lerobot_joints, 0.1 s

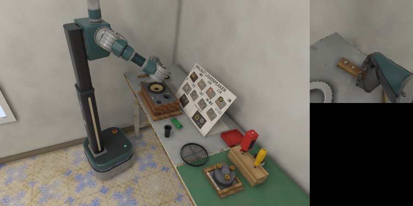R joints 50 38 -81 100 72 -40 -24, 448 31 15, 2 8 -100, 21 97 9, 8, tips 17 30 106, 18 63 108, 6 43 74, -10 40 66, -21 39 60. Torso joints 770. Base. Camera -392 -1242 898, 47 63 -62, 82 -57 3
{"j1.pos": 50.1, "j2.pos": 37.9, "j3.pos": -81.3, "j4.pos": 99.9, "j5.pos": 72.0, "j6.pos": -39.8, "j7.pos": -23.7, "grip.pos": 8, "thumb_x.pos": 17.3, "thumb_y.pos": 30.3, "thumb_z.pos": 106.5, "index_x.pos": 17.9, "index_y.pos": 63.3, "index_z.pos": 107.5, "middle_x.pos": 6.4, "middle_y.pos": 43.2, "middle_z.pos": 74.4, "ring_x.pos": -9.8, "ring_y.pos": 40.1, "ring_z.pos": 66.3, "little_x.pos": -21.3, "little_y.pos": 38.9, "little_z.pos": 59.6, "t1.pos": 770.0, "forward.pos": 0.0, "left.pos": 0.0, "turn_left.pos": 0.0}

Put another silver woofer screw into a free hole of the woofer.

{"j1.pos": 50.1, "j2.pos": 37.8, "j3.pos": -81.3, "j4.pos": 99.9, "j5.pos": 72.0, "j6.pos": -39.8, "j7.pos": -23.7, "grip.pos": 4, "thumb_x.pos": 17.3, "thumb_y.pos": 35.3, "thumb_z.pos": 106.5, "index_x.pos": 17.9, "index_y.pos": 58.3, "index_z.pos": 107.5, "middle_x.pos": 6.3, "middle_y.pos": 43.3, "middle_z.pos": 74.5, "ring_x.pos": -9.9, "ring_y.pos": 40.2, "ring_z.pos": 66.6, "little_x.pos": -21.5, "little_y.pos": 38.9, "little_z.pos": 60.0, "t1.pos": 770.0, "forward.pos": 0.0, "left.pos": 0.0, "turn_left.pos": 0.0}
